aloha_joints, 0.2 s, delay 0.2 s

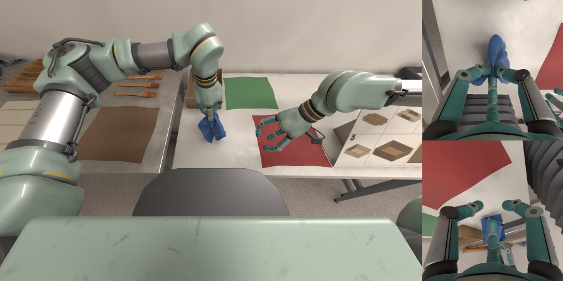R joints 114 63 -120 134 115 -61 -37, 369 -194 900, 7 42 -91, -49 81 33, 40, tips 0 -28 147, 25 14 147, -24 14 147. L joints 92 17 -85 105 -129 111 -4, 467 1 924, 10 -6 -99, 56 -82 11, 3, tips 0 8 146, 8 -6 146, -9 -5 145. Torso joints 293. Base. Head 0 57. Camera 96 -2 1315, 54 0 -84, 0 -100 0
[1.608, 0.293, -1.478, 1.827, -2.248, 1.940, -0.063, 0.02, 0.000, 0.008, 0.146, 0.008, -0.006, 0.146, -0.009, -0.005, 0.145, 1.986, 1.101, -2.096, 2.339, 2.000, -1.066, -0.647, 0.28, 0.000, -0.028, 0.147, 0.025, 0.014, 0.147, -0.024, 0.014, 0.147, 0.293, 0.000, 0.000, 0.000, -0.002, 0.994]

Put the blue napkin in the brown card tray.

[1.646, 0.322, -1.497, 1.809, -2.219, 1.877, -0.281, 0.00, 0.000, -0.003, 0.140, -0.007, 0.005, 0.136, 0.005, 0.003, 0.136, 1.984, 1.101, -2.096, 2.339, 1.998, -1.065, -0.646, 0.29, 0.000, -0.028, 0.147, 0.025, 0.014, 0.147, -0.024, 0.014, 0.146, 0.293, 0.000, 0.000, 0.000, -0.002, 0.994]
